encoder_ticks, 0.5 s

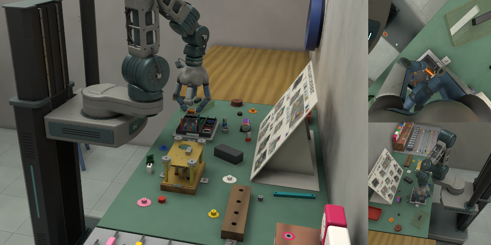R joints 11 -69 -11 147 -2 45 56, 327 149 69, -3 0 -100, 100 6 -3, 27, tips 0 -22 157, -23 0 98, 0 25 157, -21 0 124. Torso joints 534. Base. Camera 650 -1205 617, -23 89 -40, 97 26 2
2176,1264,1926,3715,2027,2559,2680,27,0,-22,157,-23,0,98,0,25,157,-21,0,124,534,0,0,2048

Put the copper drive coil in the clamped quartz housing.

2217,1211,1967,3696,2027,2533,2719,13,0,-19,156,-23,0,98,0,19,156,-21,0,124,534,0,0,2048
